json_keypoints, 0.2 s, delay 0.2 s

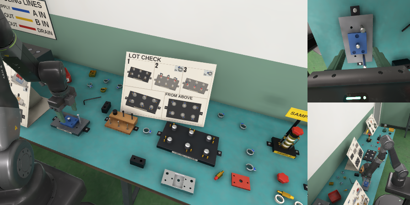R 396 120 73, 0 0 -100, 100 1 0, 68. Base. Camera -40 -415 716, 70 23 -68, 36 -93 5
{"arm": {"points": [395.4, 120.4, 192.6, 351.7, 119.7, 72.6, 439.6, 120.6, 72.7]}, "base": [0.0, 0.0, 0.000]}

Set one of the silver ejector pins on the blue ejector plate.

{"arm": {"points": [424.3, 53.4, 223.7, 398.1, 53.0, 103.7, 450.5, 53.5, 103.8]}, "base": [0.1, 0.3, 0.000]}
